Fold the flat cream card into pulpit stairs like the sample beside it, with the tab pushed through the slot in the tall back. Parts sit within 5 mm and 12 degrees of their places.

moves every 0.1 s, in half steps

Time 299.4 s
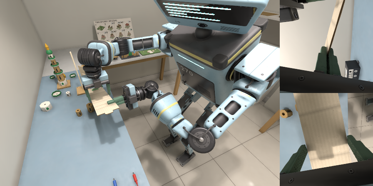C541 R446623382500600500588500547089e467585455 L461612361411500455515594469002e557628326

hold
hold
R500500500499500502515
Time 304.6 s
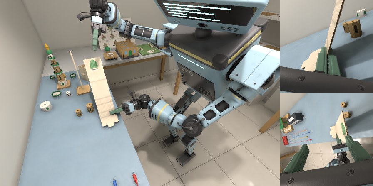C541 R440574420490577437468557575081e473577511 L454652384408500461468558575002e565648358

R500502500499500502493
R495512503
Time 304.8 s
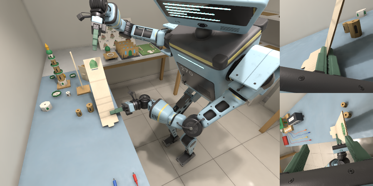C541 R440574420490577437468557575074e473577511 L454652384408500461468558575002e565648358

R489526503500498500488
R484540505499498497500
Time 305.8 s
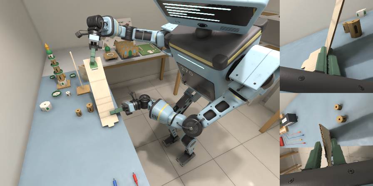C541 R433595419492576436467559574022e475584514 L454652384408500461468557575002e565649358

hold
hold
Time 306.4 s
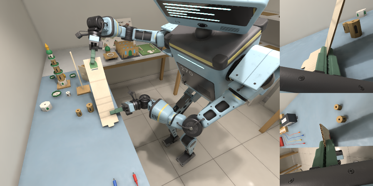C541 R433595419492576436467559574002e475584514 L454652384408500461468557575002e565649358

hold
hold
R500498500502500501500 L501496498494500498500
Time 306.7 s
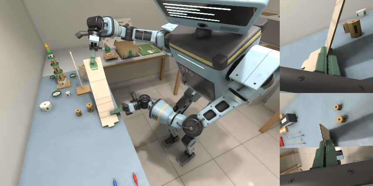C541 R433595419492576436467559574002e475584514 L454652384408500461468557575002e565649358

R499496502504500501500 L501492496489500496500
R497496501508500502500 L502488492480500491500
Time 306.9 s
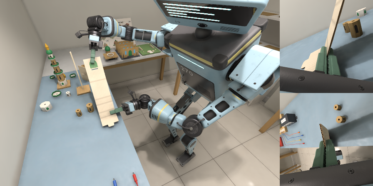C541 R433595419491577437466558575002e474584514 L454651384408500461469561573002e565648358

R497496503511500504500 L505484491472500489500
R499498504513500506500 L506480489469500486500e493492475
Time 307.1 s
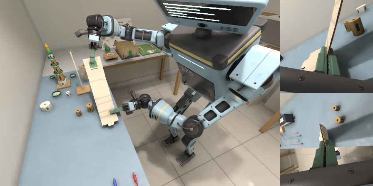C541 R432594419490579440465554577002e474583512 L454650383408501461472570566002e565648356

R499500502513500506500 L504480489467500485500
R500502500513500506500 L504480489467500485500
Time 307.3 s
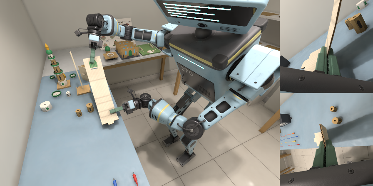C541 R432594420489582443464550579002e473582511 L455647382408500461476579557002e564647353

R500506500515500507500 L504480489467500485500
R503508497515500507500 L504482489467500485500
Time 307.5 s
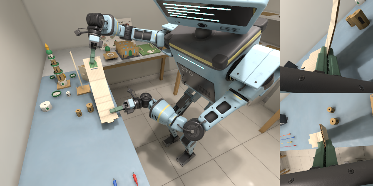C541 R432595420487584448463545581002e472582510 L455645381408500461481587546002e564646351

R504510495513500504500 L504484489467500485500
R502514492513500504500 L504484489467500485500
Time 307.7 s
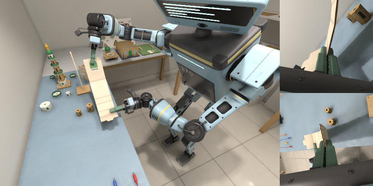C541 R432596419485586452462540584002e472581508 L456644379408500461486593534002e563645348

R503514490513500504500 L504484489467500485500e491484476
R506516489513500504500 L505484491467500485500
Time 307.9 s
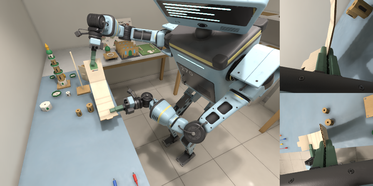C541 R433597418483588457461534586002e471581506 L457642378408501461492597522002e563644346

R506518487513500504500 L503484490466500487500
R507520483513500504500 L503486490466500487500
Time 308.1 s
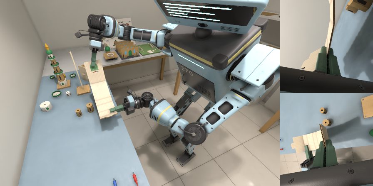C541 R433599417481590461461529587002e470580504 L457641377408500461497600509002e562643343

R508522482511500504500 L503486490467500485500
R510524480511500504500 L505488491467500485500
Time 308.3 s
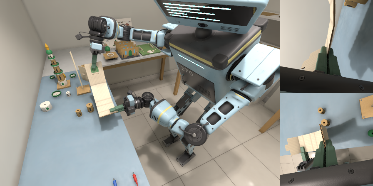C541 R434601416478592466460524589002e469580502 L458640375408501461503600496002e562641341

R511524478511500504500 L502490492466500487500e490482480
R510524476511500504500 L503490490466500487500
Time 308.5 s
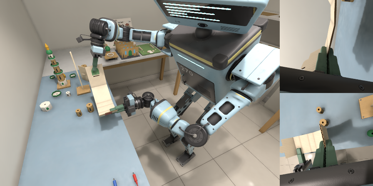C541 R435603413476592470460518590002e468581499 L458639374408500461508598482002e561639338

R510526474513500504500 L503490490467500485500
R513526473513500504500 L505494491465500485500
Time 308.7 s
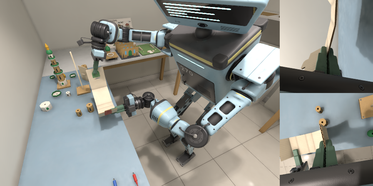C541 R436606411474593475459513590002e467581495 L459638373408501461513594470002e560638336

R513526473511500504500 L505494491466500487500
R511526472511500504500 L504494489466500487500
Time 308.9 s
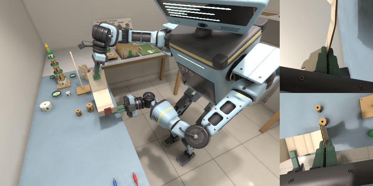C541 R437609408472594479459508591002e466581491 L459637372408501461518589458002e560636334

R512528470513502504500 L504494489466500487500
R515528467513502504500 L506496489466500487500e491480481
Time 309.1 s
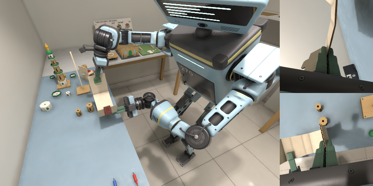C541 R439612405470594484459502591002e465581487 L460637371408501461523581447002e559635332

R515528467511502504500 L505498491466500487500e490478480
R513526464511502504500 L503498490466500487500
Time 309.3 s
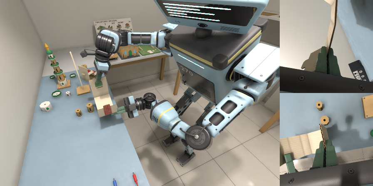C541 R440615401468594488459497591002e465582482 L460637369408501461527572436002e558632330

R513526464513502504500 L506498489466500487500
R516526463514502502500e499496445 L506498489464500487500
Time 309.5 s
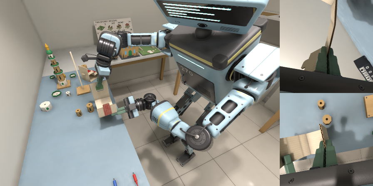C541 R442618397466594493459492591002e464582476 L461637368408501461531562428002e558630328

R516526461513502504500 L506498489464500487500
R516524461513502504500 L506498489466500487500
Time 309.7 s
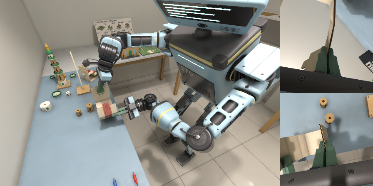C541 R444621393464593498459486590002e464582470 L461637367408501461534549420002e557628326

R517522459513502504500 L505498491466500487500
R516520461511502504500 L505498491468500490500
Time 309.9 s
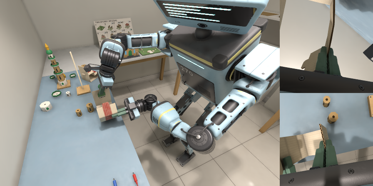C541 R446623388462593503459481589002e465582463 L461637366408502461537537415002e557627325

R516518463510502503500 L505498491469500490500
R511514472508502501500e509494457 L504498493477500493500e494482492
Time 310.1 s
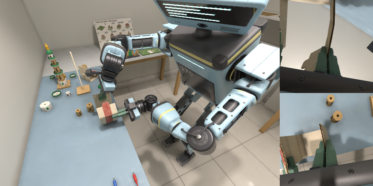C541 R448625384461592506459477588002e466583458 L462637365408501461538525411002e556625323

R508510482506502500500e507488473 L503498497484500497500
R502504492
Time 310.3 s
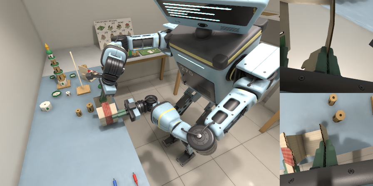C541 R449626382460591508460474588002e467581454 L462637364408502461538518410002e556623322

L504500501497500503500
hold
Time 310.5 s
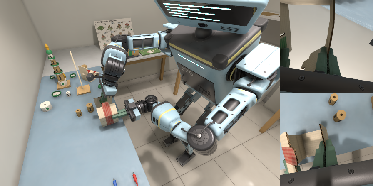C541 R449627382460591508459474588002e467581454 L462637364408502461539517409002e556623322

L501498503
L501498503497500503500
R497506503 L501502504491500501500
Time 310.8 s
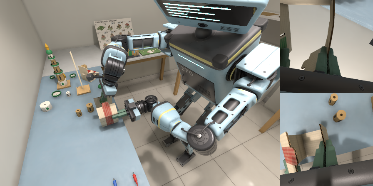C541 R449627382460591508459474588002e467581454 L462637364408502461539517409002e556623322

R498510506497504497500 L500508506484500497500
R498510508495504496500 L499510508477500495500
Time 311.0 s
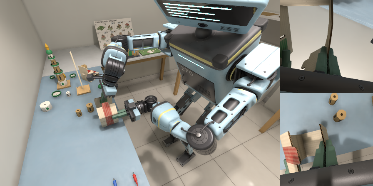C541 R449628382460591507460475588002e467582455 L462638364408502461539511408002e555623323

R495508509493504496500 L499510510469500490500
R495504509493502496500 L499510510466500489500
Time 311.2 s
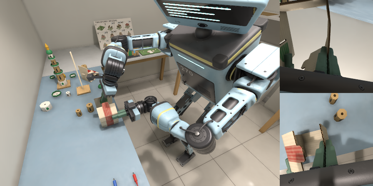C541 R449628383461592505460478589002e466583457 L462639365408501461539499408002e554622323

R495502509492502493500 L498510512464500487500
R493502508492504493500 L496514513464500487500
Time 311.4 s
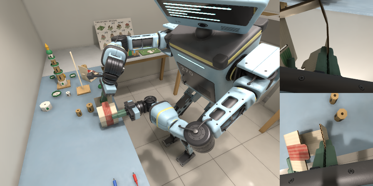C541 R448628383462592501459482589002e466583460 L461639366408501461538485409002e552620324

R493502508494502494500 L496520513464500487500
R493502508494502494500 L498522512464500487500e483488514
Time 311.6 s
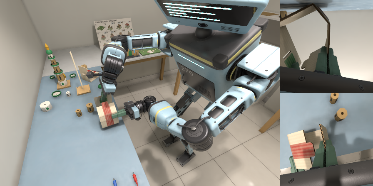C541 R448629384463593499459485590002e465584462 L461641367408501461537471412002e551619326

R496502507494504494500 L498518514468502488500
R496500507494504494500 L498516512474502490500
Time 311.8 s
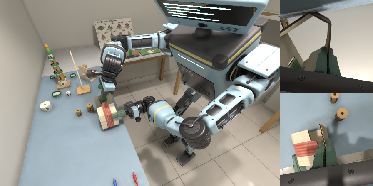C541 R447629385464593496459488590002e465584464 L460642369408501461535458416002e549617327

R496500505495502494500 L499512510481500494500
L500508506489500496500
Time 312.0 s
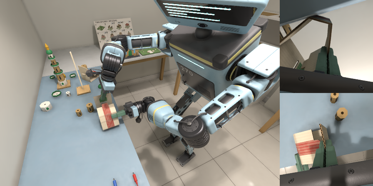C541 R447629386465594494459490591002e465585466 L460643369408501461533451420002e548617328

hold
L504504501
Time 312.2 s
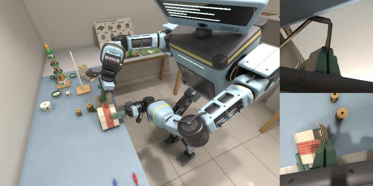C541 R447629386466594494459491591002e465585466 L460643370408501461533449421002e548617328

hold
hold
